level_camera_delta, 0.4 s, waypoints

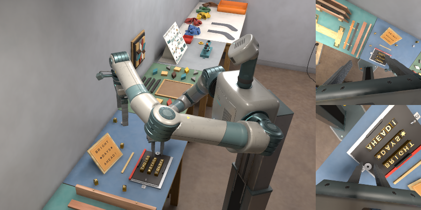R 36 1323 1379, 0 100 0, -95 0 -31, 41. L -133 815 1096, 0 100 0, -26 0 96, 128. Base. Camera 1359, 2 57 82, 100 -3 0

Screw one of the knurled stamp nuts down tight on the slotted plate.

R501500499500443500500 L500500500500500500500 B500500500
